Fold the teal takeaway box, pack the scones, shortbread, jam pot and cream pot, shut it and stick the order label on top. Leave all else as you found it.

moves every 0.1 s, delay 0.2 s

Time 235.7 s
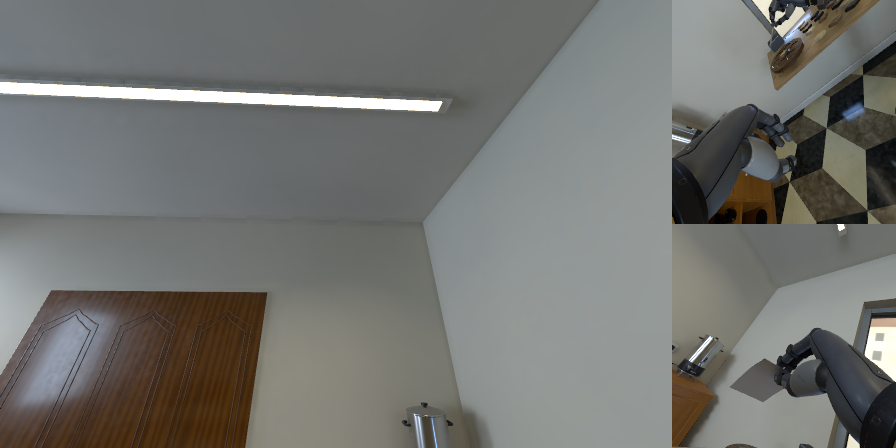C471 R573627340536528589511404526000t515542624i523552625m506553625r490543556l478542551e623629255 L445636359513599510401514490020t515470624i524435625m506435625r490460566l479461559e391621290 E500471

B430500497
B429500495
B430501494
B431501494
B433500495
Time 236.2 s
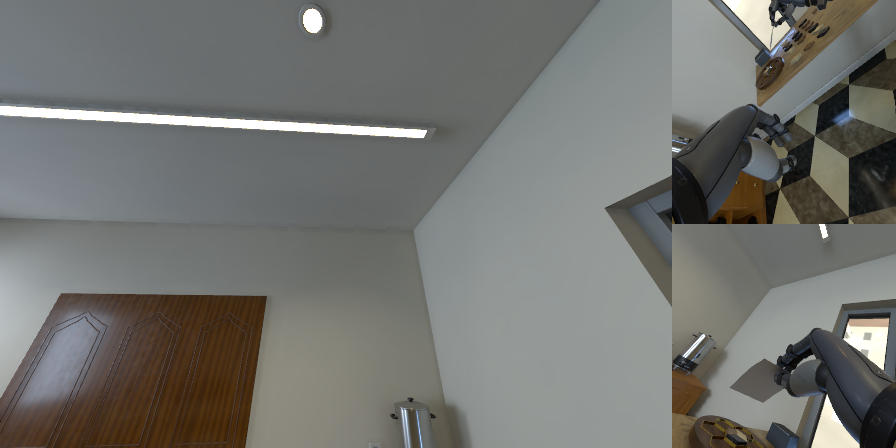C471 R573626340536528589511404526000t515542624i523552625m506553625r490543556l478542551e624629255 L445636359513599510401514490020t515470624i524435625m506435625r490460566l479461559e391621291 E500471

B436500497
B440500496
B445500495
B450500496
B456500496
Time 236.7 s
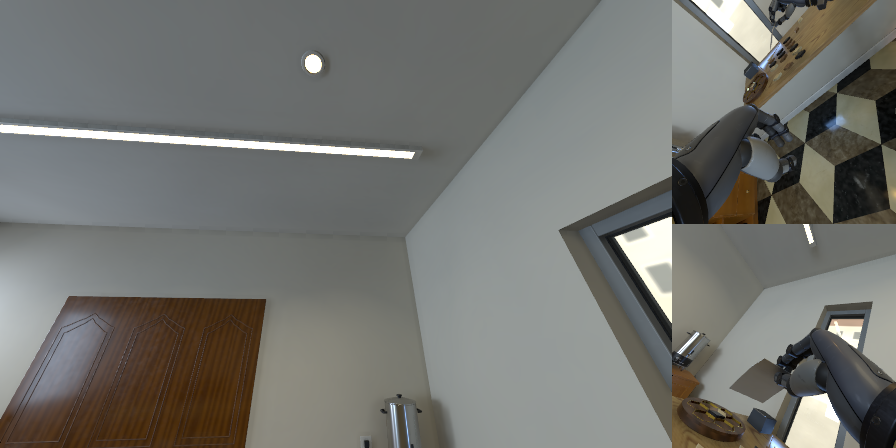C471 R573626341536528589511404526000t515542624i523552625m506553625r490543556l478542551e624629255 L445636360513599510401514490020t515470624i524435625m506435625r490460566l479461559e391621291 E500471

Rt501509497i499493497 B462500496
B468500497
B475500498
B483500499
B490500499
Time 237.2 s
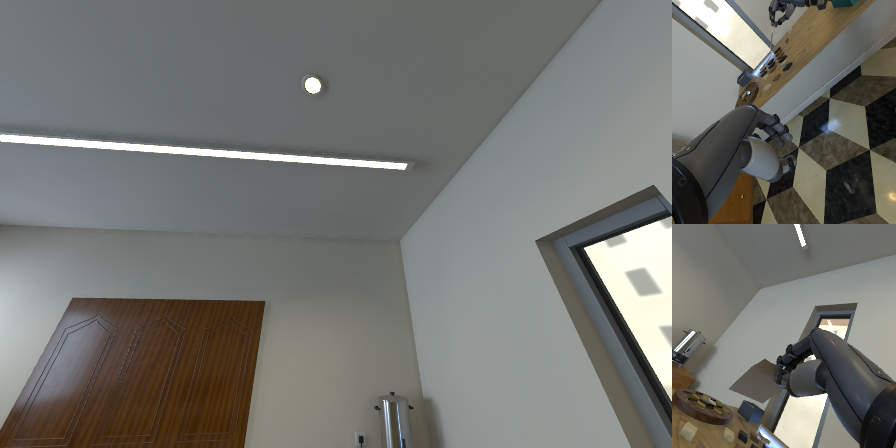C471 R573626341536528589511404526000t515541624i523552625m506553626r490543556l478542551e623629253 L445636360513599510401514490020t515470624i524435625m506435625r490460566l479461559e391621289 E500471

B497500499
B500500495
B501500488
B500500479
B500500471
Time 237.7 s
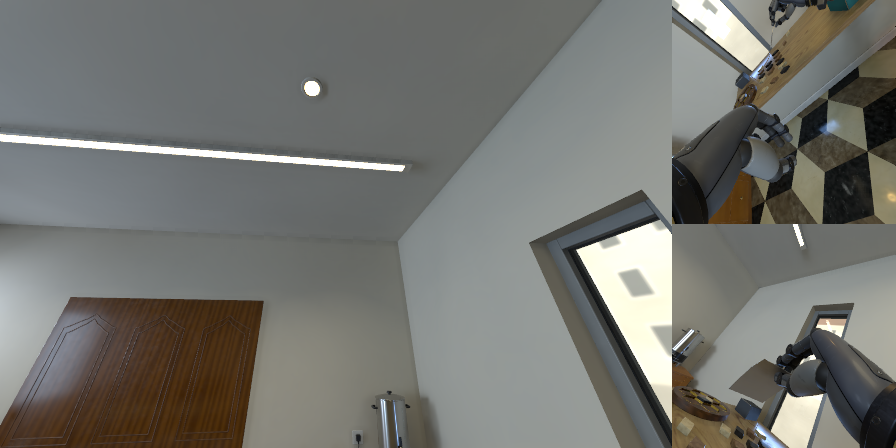C471 R573627340536528589511404526000t515541624i523552625m506553626r490543556l478542551e623629252 L445636359513599510401514490020t515470624i524435625m506435625r490460566l479461559e391621286 E500471

L502499499 B500500464
R501500499 B500500458
B500500452
B500500446
R501500499 L501500500 B500500440
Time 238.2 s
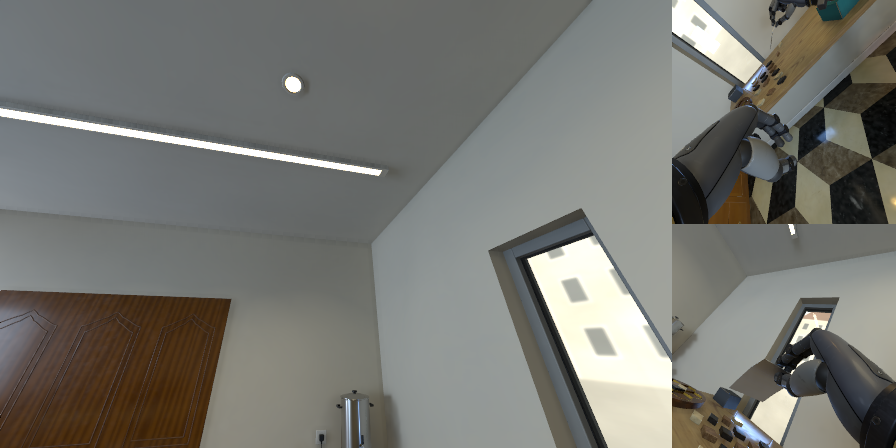C471 R573627340536528589511404526000t515541624i523552625m506553626r490543556l478542551e623629253 L445636359513599510401514490020t515470624i524435625m506435625r490460566l479461559e390621285 E500471

B500500435
B500500430
B500500426
B500500423
L501499500 B500500421
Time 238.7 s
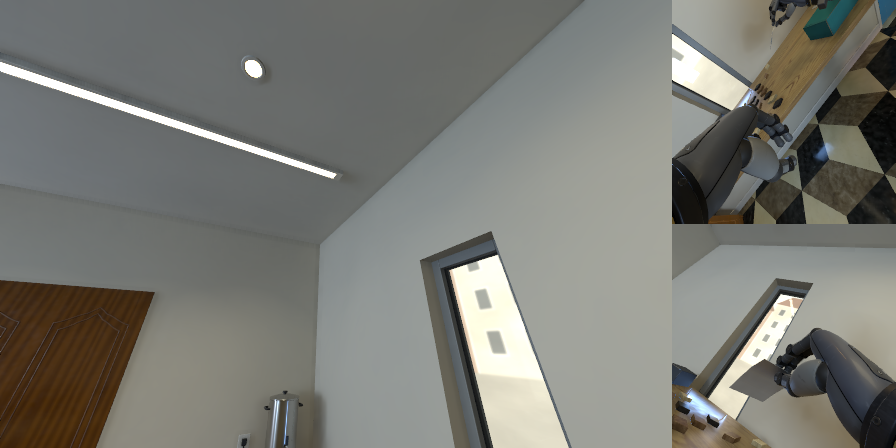C471 R573627340536528589511404526000t515541624i523552625m506553626r490543556l478542551e623629254 L445636359513599510401514490020t515470624i524435625m506435625r490460566l479461559e389621284 E500471

B500500419
B500500418
B500500418
B499500418
B499500418
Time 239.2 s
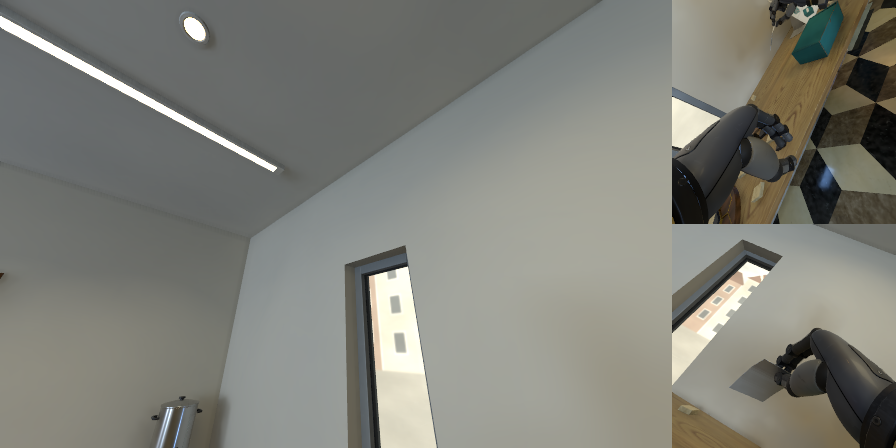C471 R573627340536528589511404526000t515541624i523552625m506553626r490543556l478542551e623629255 L445636360513599510401514490020t515470624i524435625m506435625r490460566l479461559e389621284 E500471

B500500420
B501500422
B500500426
R500500500 B500500429
B500500434
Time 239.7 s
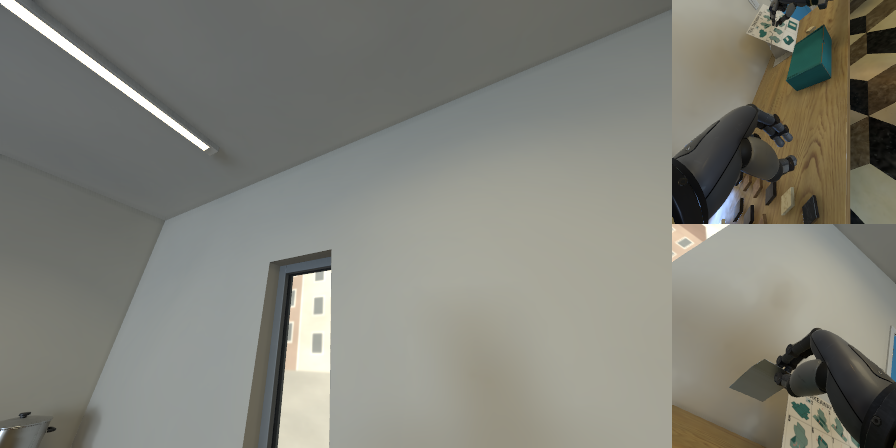C471 R573627340536528589511404526000t515541624i523552625m506553626r490543556l478542551e623629255 L445636360513599510401514490020t515470624i524435625m506435625r490460566l479461559e389621284 E500471

B500500439
L499500499 B500500444
B500500450
R499500501 B500500457
B500500463
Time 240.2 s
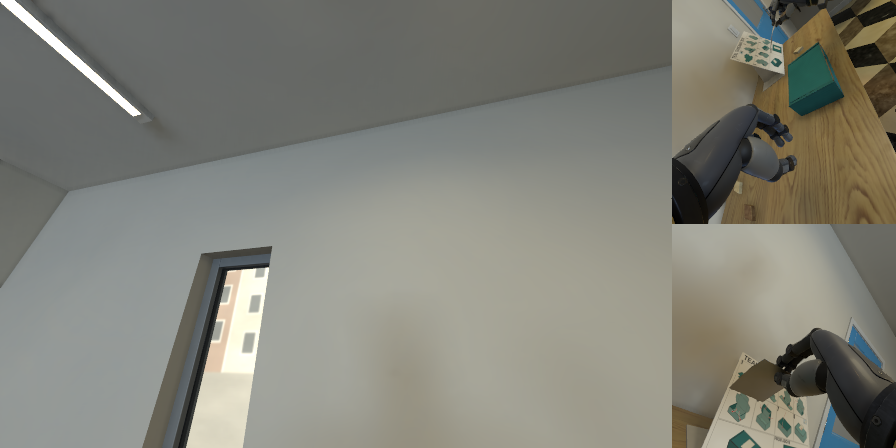C471 R573627340536528589511404526000t515541624i523552625m506553626r490543556l478542551e623629253 L445636359513599510401514491020t515470624i524435625m506435625r490460566l479461559e390621285 E500471

B500500470
L499500500 B500500477
R499499500 B500500485
R498499500 L498500499 B500500493
hold
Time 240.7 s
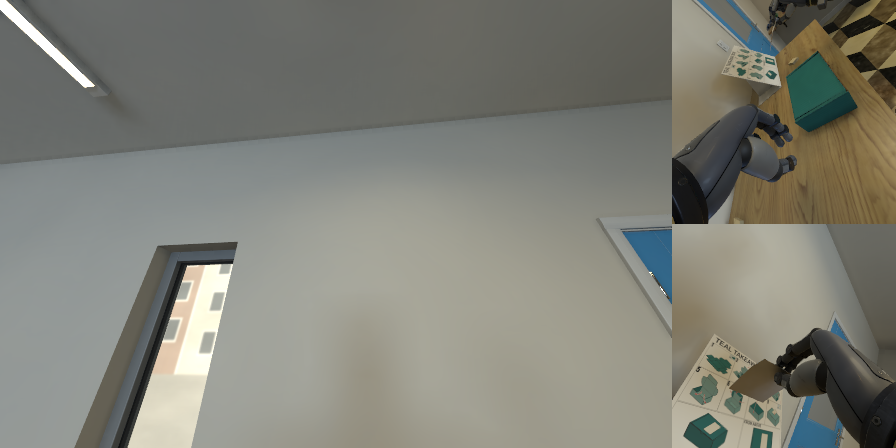C471 R573627340536528589511404526000t515541624i523552625m506553626r490543556l478542551e623629252 L445636360513599510401514490020t515470624i524435625m506435625r490460566l479461559e390621287 E500471

R499500500
hold
hold
hold
E500508
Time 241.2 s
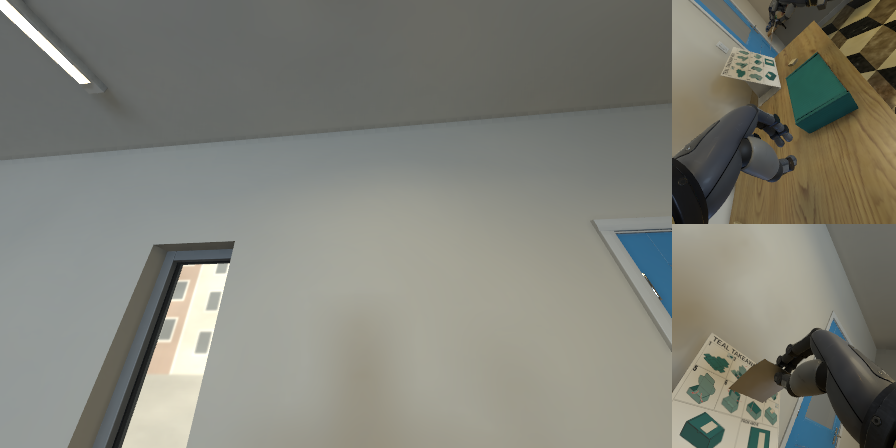C471 R573626340536528589511404526000t515541624i523552625m506553626r490543556l478542551e623629251 L445636359513599510401514491020t515470624i524435625m506435625r490460566l479461559e391621287 E500471

E500528
E500558
E500591
Rm500495497 E500619
E500640
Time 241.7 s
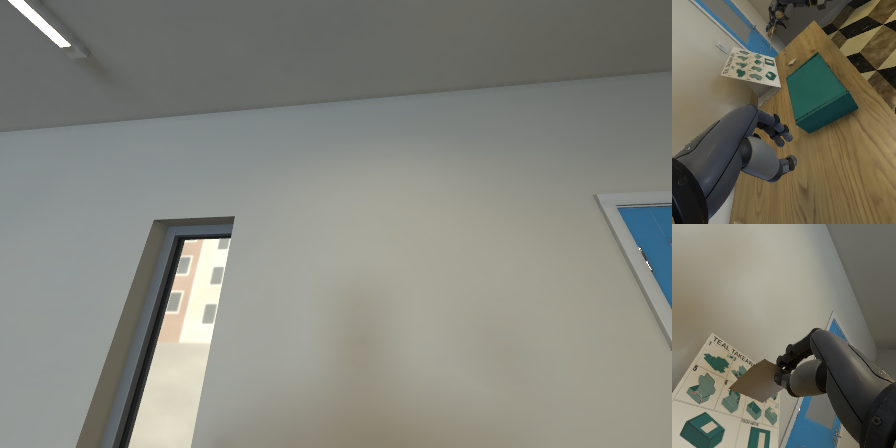C480 R573624338536528589511404526000t515541624i523552625m506553626r490543556l478542551e623626249 L445633357513599510401514490020t515470624i524435625m506435625r490460566l479461559e391618285 E500480

E500651
E500653
E500643
E500625
E500597
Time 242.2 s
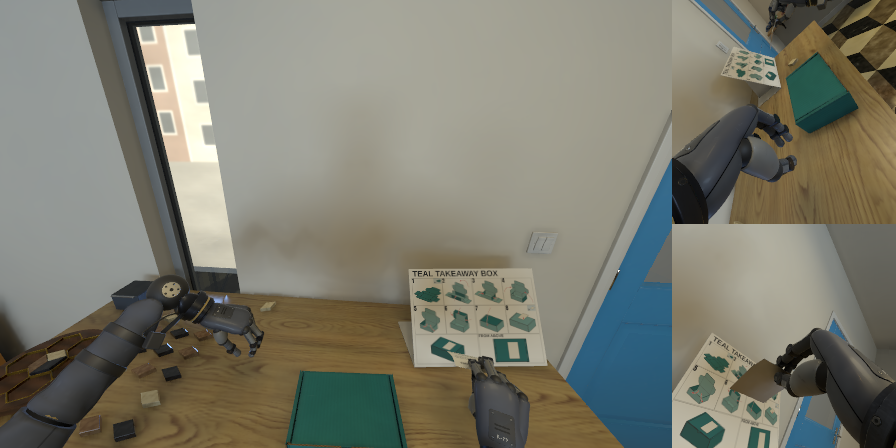C524 R573606334536528589511404526000t515541624i523552625m506553625r490543556l478542551e623609245 L445616353513599510401514490020t515470624i524435625m506435625r490460566l479461559e391601280 E500524

E500563
hold
hold
hold
hold
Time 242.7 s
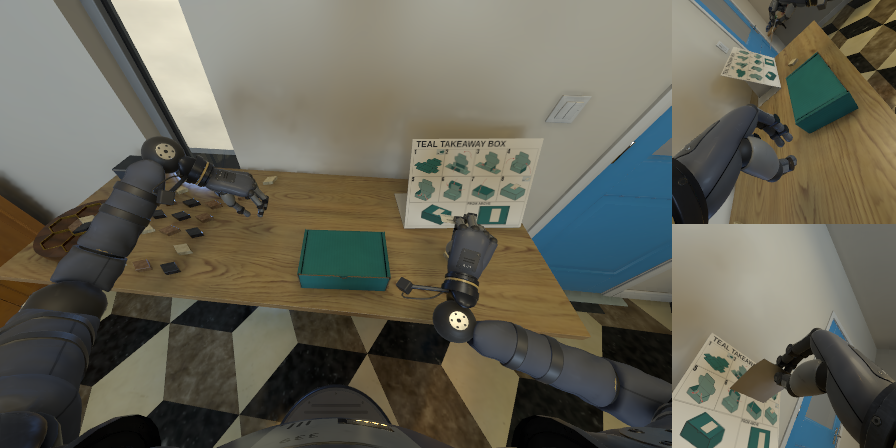C548 R573597338536528589511404526000t515541624i523552625m506553625r490543556l478542551e623600249 L445607356513599510401514490020t515470624i524435625m506435625r490460566l479461559e391591284 E500549

hold
hold
R497500500 L503500500
R482504499500497500500 L518500499499500501500
R465508498500494500500 L536500498499500502500
